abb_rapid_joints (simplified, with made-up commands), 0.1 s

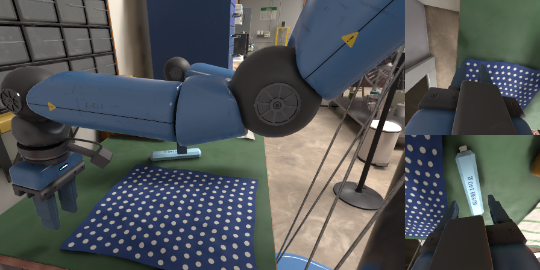R joints -2 6 97 0 -103 -9, 473 -205 811, 0 0 -100, 19 -98 0, 70. L joints -9 32 61 0 -87 -1, 645 129 832, 12 -2 -99, -16 -99 0, 32. Torso joints 691. Base. Camera 367 434 1129, 6 -91 -41, -100 -6 -1
T_ROB_R: MoveAbsJ [-1.5,6.1,96.9,0.0,-103.1,-9.5], v10, fine, tool0;
T_ROB_R: g_MoveTo 70.0;
T_ROB_L: MoveAbsJ [-8.8,32.5,61.4,-0.1,-86.9,-0.6], v10, fine, tool0;
T_ROB_L: g_MoveTo 32.1;
Set_torso [691.2];
Set_base [0.0,0.0,0.0];

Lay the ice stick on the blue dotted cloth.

T_ROB_R: MoveAbsJ [-1.1,7.9,92.5,0.0,-100.4,-10.9], v200, fine, tool0;
Set_base [0.0,-0.1,0.0];
